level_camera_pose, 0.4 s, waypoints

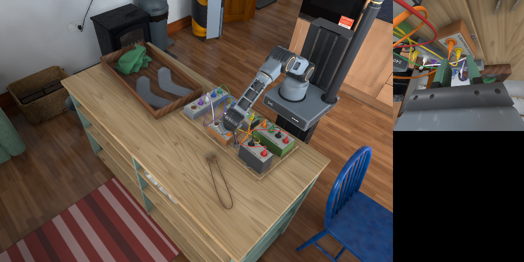R 166 1015 924, -2 88 47, -91 18 -38, 34. Base. Camera 1171, 1 74 67, 100 -1 0
R541754481498588547409518462034 B500500500

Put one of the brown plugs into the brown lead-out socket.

R536750476492589544456536418034
